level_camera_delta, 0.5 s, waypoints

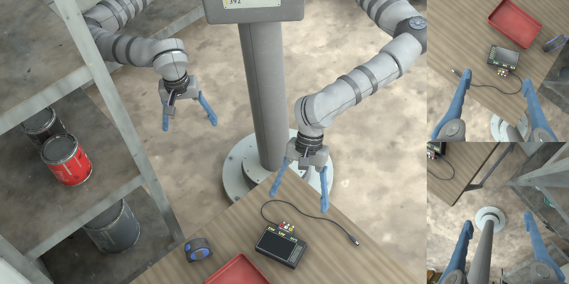R -240 1024 891, 0 100 0, -100 0 0, 124. L 37 1119 670, -22 88 -41, -90 -3 43, 124. Camera 1248, -13 78 62, 99 17 0

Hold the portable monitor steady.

R500500500500500500500 L461556439486510505500
